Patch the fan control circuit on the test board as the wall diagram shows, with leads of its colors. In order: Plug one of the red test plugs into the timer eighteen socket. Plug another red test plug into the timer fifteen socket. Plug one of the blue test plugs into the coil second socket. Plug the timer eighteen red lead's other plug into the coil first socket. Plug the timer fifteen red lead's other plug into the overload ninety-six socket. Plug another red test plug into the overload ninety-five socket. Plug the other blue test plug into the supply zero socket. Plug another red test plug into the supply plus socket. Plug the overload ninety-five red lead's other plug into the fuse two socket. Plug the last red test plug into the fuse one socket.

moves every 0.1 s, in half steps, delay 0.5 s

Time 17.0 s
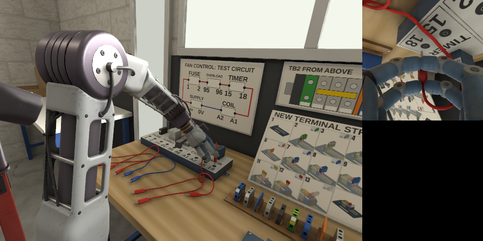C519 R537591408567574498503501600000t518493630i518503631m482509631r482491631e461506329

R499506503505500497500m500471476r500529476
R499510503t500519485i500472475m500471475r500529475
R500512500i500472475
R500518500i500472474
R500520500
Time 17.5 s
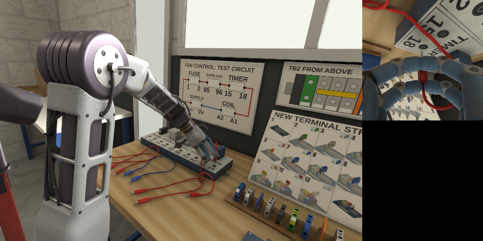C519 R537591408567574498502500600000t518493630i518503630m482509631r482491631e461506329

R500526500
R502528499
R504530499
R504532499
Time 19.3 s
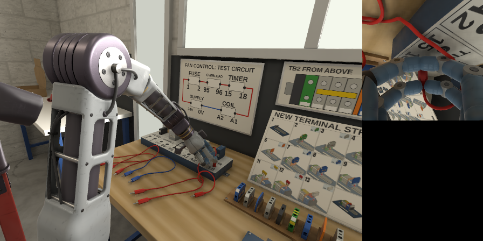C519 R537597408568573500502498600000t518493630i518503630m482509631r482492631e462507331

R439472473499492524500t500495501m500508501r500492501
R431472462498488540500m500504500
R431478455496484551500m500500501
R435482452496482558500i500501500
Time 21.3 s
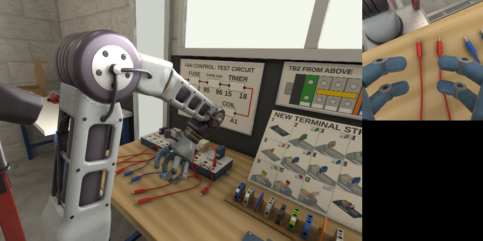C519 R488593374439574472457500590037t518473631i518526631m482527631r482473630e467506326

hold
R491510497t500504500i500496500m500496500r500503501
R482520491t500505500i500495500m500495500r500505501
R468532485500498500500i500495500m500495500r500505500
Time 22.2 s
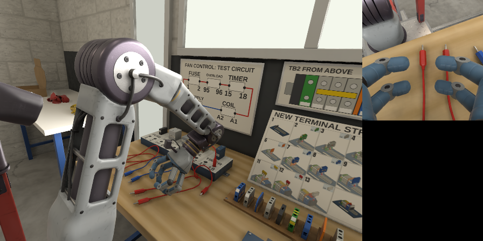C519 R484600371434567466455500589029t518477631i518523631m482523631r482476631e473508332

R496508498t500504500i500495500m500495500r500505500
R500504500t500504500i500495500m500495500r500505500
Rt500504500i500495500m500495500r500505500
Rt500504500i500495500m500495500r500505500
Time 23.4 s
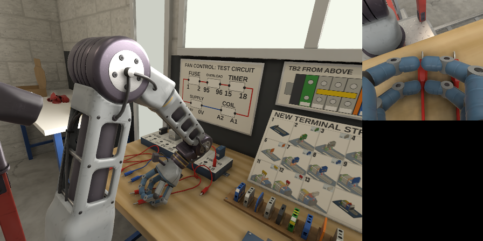C519 R476609367435567465454500589001t518490630i518506630m482510631r482490631e470508332

Ri500496498
Rt500502499
Rt500503498i500494497m500495498r500505498
hold
R500500500m500495498r500505498
R500488500500500500500t500504497i500494496m500494497r500506497
R501472502i500493496m500493497r500507497
R506444508t500505497i500492495m500492496r500508496
R512424518501504497500i500491495
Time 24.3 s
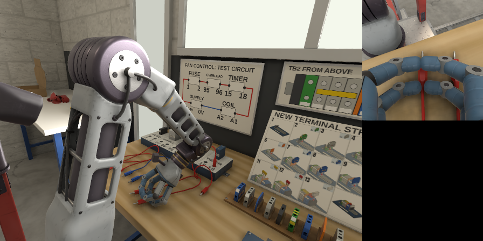C519 R476609367435567465454500589000t518492630i518504630m482509630r482490630e470508332

R521412534506514487500t500506497m500491495r500509495
R529414550511526476500t500506496i500490494m500490494r500510494
R535426560512534471500t500507496i500489493m500489494r500511494
R537446567511540469500m500488493r500512493
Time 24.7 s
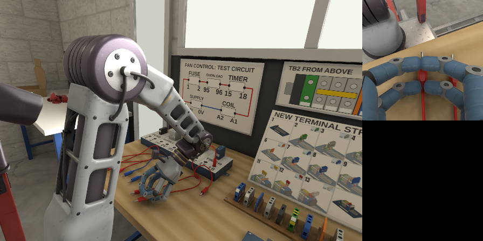C519 R477605367435567465454500589000t518493630i518504630m482509630r482490630e469507330

R537464567509544467500t500508495i500488492
R535474563507546464500i500487492m500487492r500514492
R535482563504548463500t500509494i500486491m500486491r500514491
R532488563501548461500m500485491r500515491
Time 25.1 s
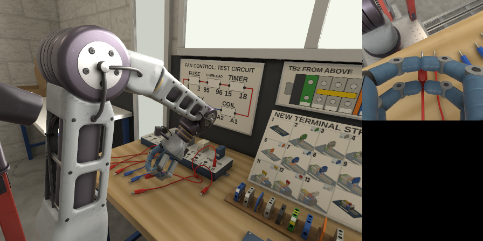C519 R481590374438574474462501593000t518493630i518504630m482509630r482490630e464506323

R531494561498544461500t500510494i500485490m500484490r500516490
R533498560494540456500t500510493i500484489m500484489r500516489
R537502559489530452500t500511493m500483489r500517489
R537506559487516448500i500483488m500482488r500518488
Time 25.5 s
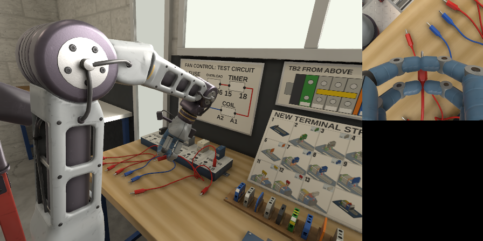C519 R490581389457590497496501600000t518493630i518503630m482509630r482491630e460505319

R538512554486498447500t500512492i500482487m500481487r500519487
R538516547488484446500
R540518538489474447500t500513491i500481486m500480486r500520486
R540520531491470446500i500480485m500479485r500521485
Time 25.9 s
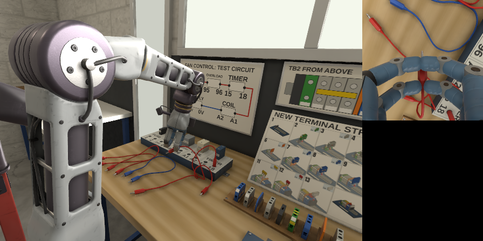C519 R498580402486599503526501597000t518493630i518503630m482509630r482491630e459505319

R546524522492472445500t500514490i500479484
R554524517496474447500m500478484r500522484
R562526507497482456500i500478483m500477483r500523483
R563526497498490468500t500515489i500477482m500477482
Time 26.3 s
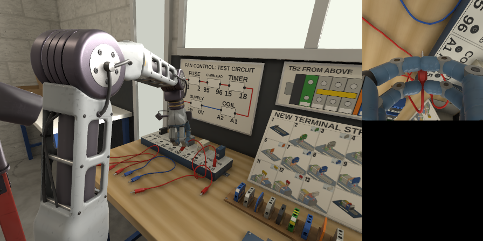C519 R507583412524597494523500597000t518493630i518503630m482509630r482491630e460506328

R551522490499496481500m500476482r500524482
R534514487t500516488i500476481m500476481r500525481
R518506491i500476480m500475480
Ri500475480m500474480r500526480
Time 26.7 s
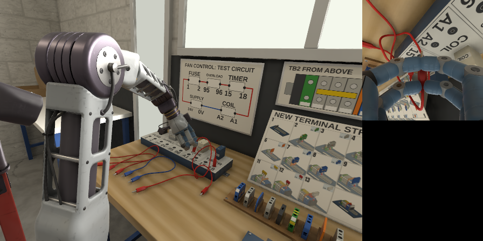C519 R519587417558581498504500600000t518494630i518503630m482509630r482491630e459507332

Rt500517487i500475479m500474479r500526479
Ri500474478m500473478r500527478
R502500499499502498500t500518486i500474477m500473477r500528477
R501506497499502496500i500473477m500472477
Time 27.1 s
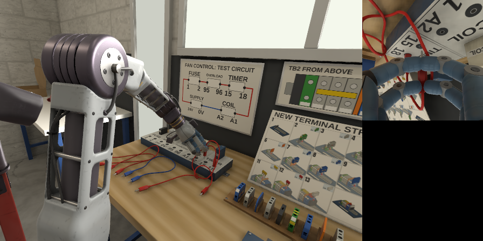C519 R528590416567574499501500600000t518494630i518503630m482509630r482491630e460507333

R501512497501500494500t500519485i500472476m500471476r500529476
R502514499i500472475m500471475
R502514499
R500518500
R500520500
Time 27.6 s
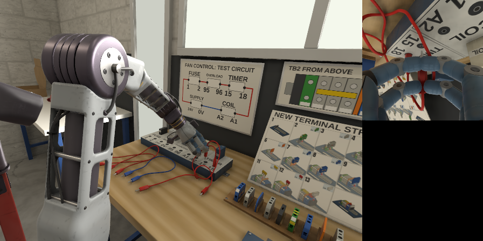C519 R528591415567574499501500600000t518494630i518503630m482509631r482491630e461507333

R500524500r500529475
R502528499
R504530499
R504532499
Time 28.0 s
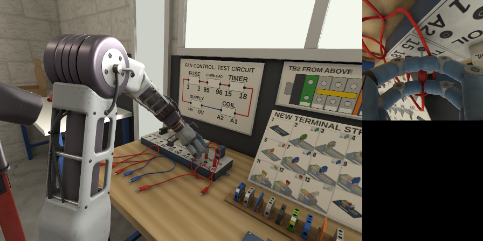C519 R529593415569572499502500600000t518494630i518503630m482509631r482491631e461507334

R506528498m500471477r500529477
R503524498r500529478
R503506498m500471479r500529479
R503490498
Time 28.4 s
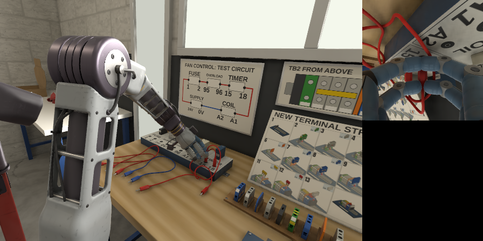C519 R529597415570572499502499600000t518494630i518503630m482509631r482491631e461508336

R504488499m500471478
Rm500471476r500528477
hold
Rm500474480r500524481
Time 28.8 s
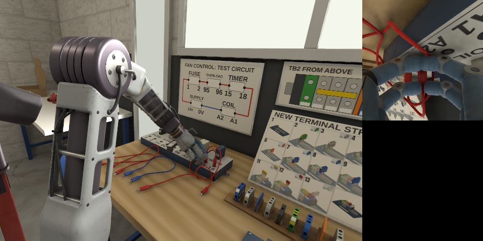C519 R528599415570571500501499600000t518494630i518503630m482509629r482491628e461508337

hold
Rm500475480
Rt500510491i500482485m500484488r500515489
R499500498t500493498i500504497m500504498r500495499
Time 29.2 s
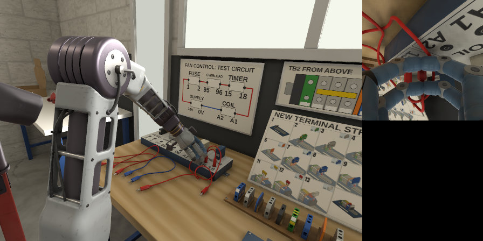C519 R528597415570572499501500600000t518494630i518503630m482506628r482495628e461508336

R492494498t500481501i500521501m500519502r500480503
R479486497499500503500t500481502i500525502m500520503r500477503
R456478496499494510500i500520502m500516503r500483503
R438474493499490520500i500512501
R428472490499482534500i500506500r500498500
R427478488497476545500i500501500
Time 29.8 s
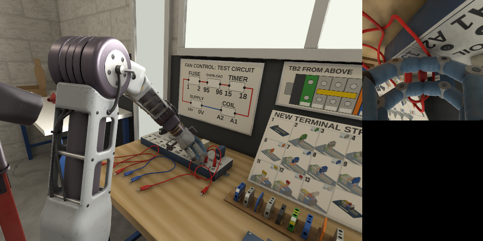C519 R528597415570572499502500600000t518490628i518504628m482507627r482494627e461508336

R430482484494474552500i500498500
R432486485491472554500
R438490486488472554500
R441492487487472552500
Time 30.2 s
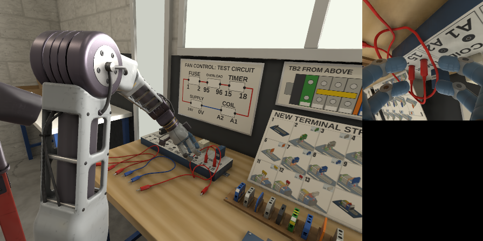C519 R518593414562578502497500600039t518473631i518528631m482526631r482474631e459506330

R443496487482472553500
R445498486479472552500
R448502487477472552500
R451502487474472551500
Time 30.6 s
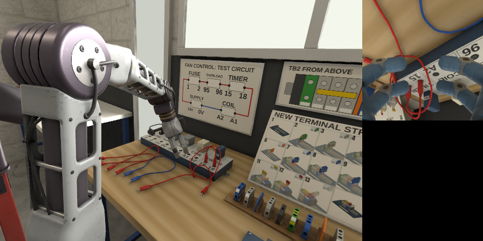C519 R504590412534594506480501598038t518473631i518527631m482526631r482474630e457505321

R453508488471470550500
R455512489469470547500
R457516490468472545500
R461520492466472542500
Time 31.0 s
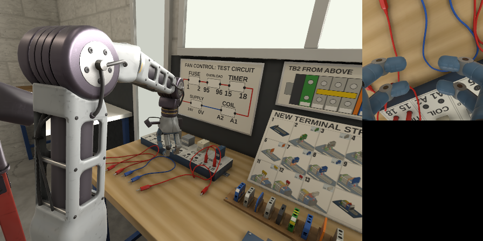C519 R491589409497600498461500592038t518473631i518527631m482526631r482474630e459505324

R468528492465474538500
R475532495471478532500
R484530498480486521500
R492526498
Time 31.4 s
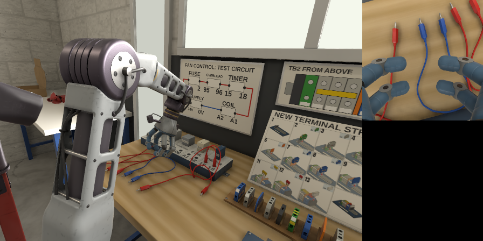C519 R479590405463589473440500580038t518473631i518527631m482526631r482474630e465508337

R496516498
R499506498500500500500
hold
hold
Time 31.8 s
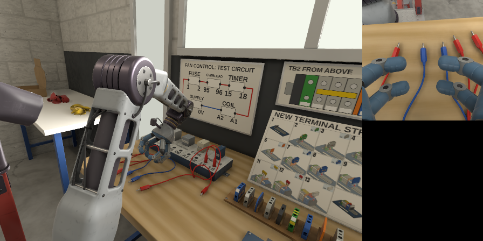C519 R472595403450569448427500569038t518473631i518527631m482526631r482474630e471515353

R494508494t500504500i500497500m500497500r500503500
R486520486t500505500i500495500m500495500r500505500
R476530475i500495500m500495500
R470536469t500503500i500495500m500495500r500505500
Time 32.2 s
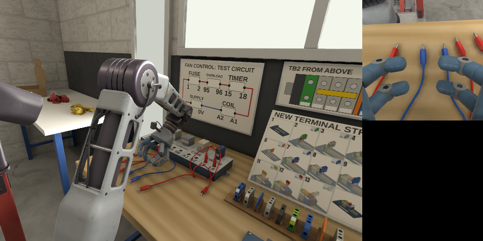C519 R471597403449567445426500568038t518473631i518527631m482526631r482474630e472517357

R473536470500498500500t500502500i500495500m500495500r500505500
R476534475t500502500i500495500m500495500r500505500
R484526484t500503500i500495500m500495500r500505500
R492518491t500504500i500495500m500495500r500505500
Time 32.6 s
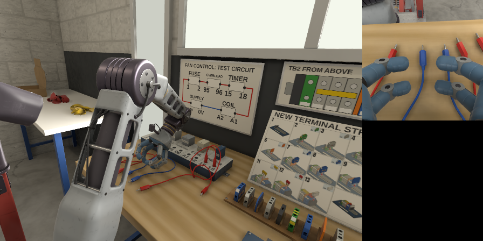C519 R470599402449567445426500568032t518476631i518524630m482524631r482476630e471516357

Rt500504500i500495500m500495500r500505500
R500504500t500504500i500495500m500495500r500505500
Rt500504499i500495500m500495500r500505500
Rt500504499i500495500m500495500r500505500
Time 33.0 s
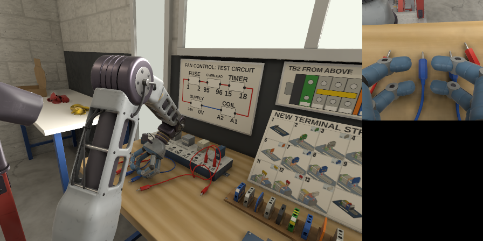C519 R464607395450567445426500567022t518480631i518518630m482517631r482482630e469515355

Rt500504500i500495500m500495500r500505500
Rt500504500i500495500m500500501r500500501
Rt500504500i500496500m500501500r500499500
Rt500504500i500497500
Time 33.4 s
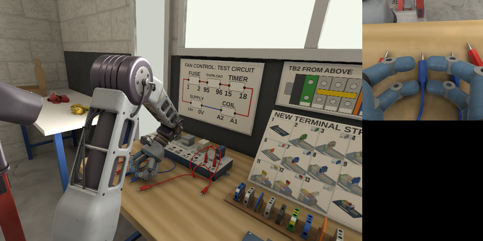C519 R463609395450567445426500567011t518485631i518512631m482512630r482488630e469515355

Rt500504500
Rt500505500
Rt500501499i500497498m500498499r500502499
Rt500500498i500496497m500497499r500503499
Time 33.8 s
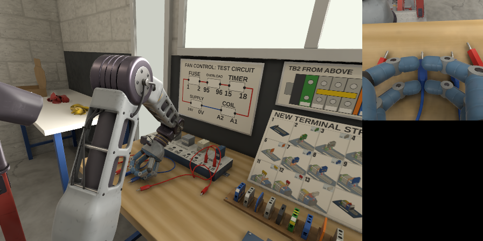C519 R464609395450567445426500567001t518490630i518506631m482510631r482490631e469515355

Rt500501498i500494497m500496499r500504499
Ri500495498
hold
hold
R502488499
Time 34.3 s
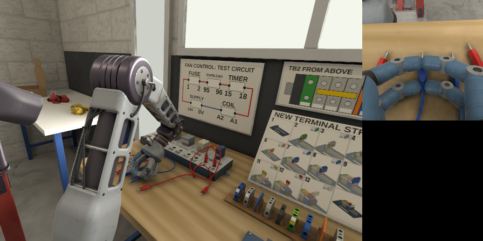C519 R463609395450567445426500567000t518493631i518506631m482510630r482490630e469515355

R503470498i500497498
R515444490500502500500t500504498i500494496m500494497r500506497
R530426480502506499500t500505498i500493496m500493497r500507497
R550418464506518494500t500505497i500492495m500493496r500507496
R566422451511530488500t500505497i500491495m500492496r500508496
R574436446514542481500t500506497m500491495r500509495
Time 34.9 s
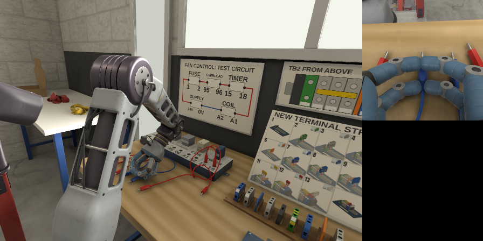C519 R464608395450567445426500567000t518492631i518504631m482509630r482490630e469515354

R575450447514546478500t500506496i500490494m500490494r500510494
R574462453513550477500t500507496i500489493m500489494r500511494
R569470459511554476500t500507495i500488492m500488493r500512493
R564478467507556474500t500508495i500487492
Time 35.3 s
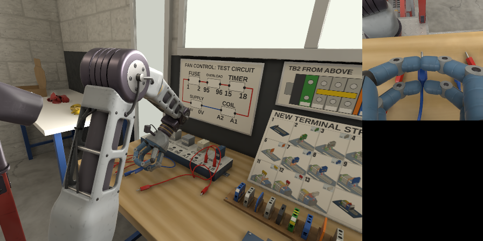C519 R469594391448569449430500571000t518493630i518504630m482509631r482491631e468511344

R559482473504556473500i500487492m500487492r500513492
R552484480503556472500t500509494i500486491m500486491r500514491
R547486488501556473500i500485490m500485491r500515491
R543488496497554471500t500510493i500484489m500484490r500516490
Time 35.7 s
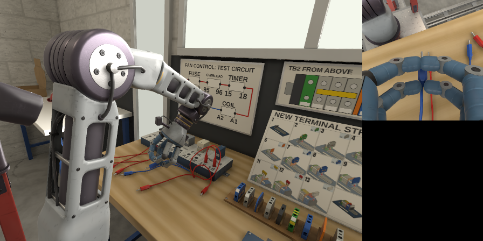C519 R485584381446580474456500590000t518493630i518504630m482509631r482491631e464506325

R538492503494554470500t500510493i500484489m500484489r500516489
R531492511491552468500t500511492i500483488m500483488r500517488
R529496519487548463500m500482488r500518488
R522498533481532457500t500512492i500482487m500482487r500519487
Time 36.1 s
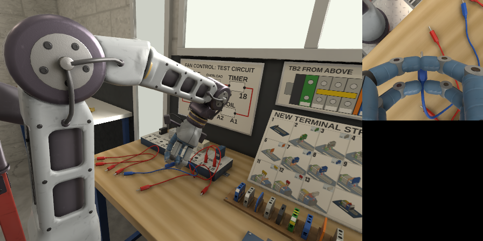C519 R497580375457590498496500600000t518493630i518504631m482509631r482491631e456505314

R515500548478512452500i500482486m500481486
R504504560478488452500t500513491i500481486m500480486r500520486
R493506562481470453500i500480485m500479485r500521485
R487508567483460456500t500514490i500480484
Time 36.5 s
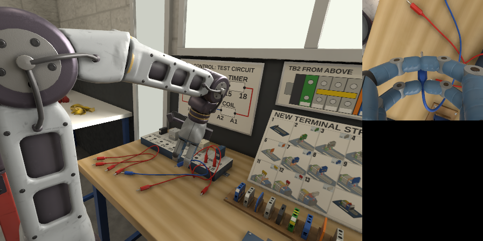C519 R506578376478597507534501594000t518493630i518503630m482509631r482491631e451505308

R483510569487456458500i500479484m500478484r500522484
R483514579489458459500t500515489i500478483m500477483r500523483
R486518587493462457500i500478482m500477482
R498526598496472457500i500477482m500476482r500524482
